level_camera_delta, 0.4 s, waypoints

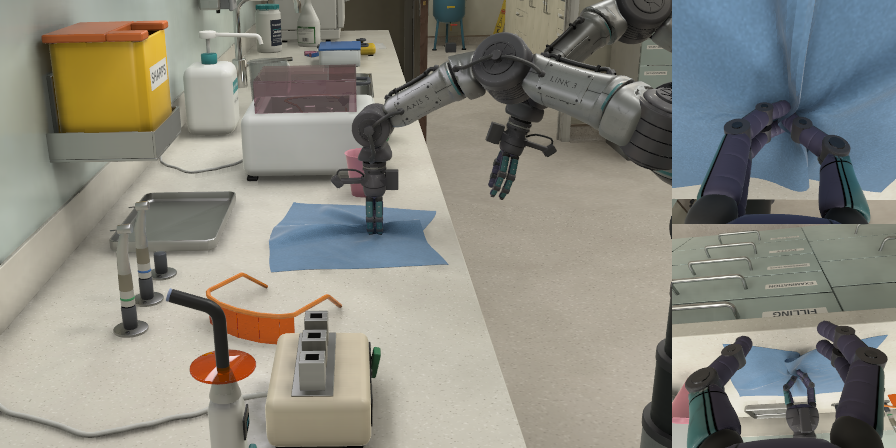R 250 400 1301, -31 95 0, -1 -1 -100, 45, tips 0 -29 96, 8 28 97, -8 28 97. L 53 463 1287, 1 100 0, 9 0 100, 0, tips 0 3 95, 8 -1 96, -8 -2 96. Camera 474, -1 33 94, 100 2 0

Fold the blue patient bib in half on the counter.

R470513499495502527525t500487500i500512500m500512500 L518499508500509493500t500471472i500524481m500525481
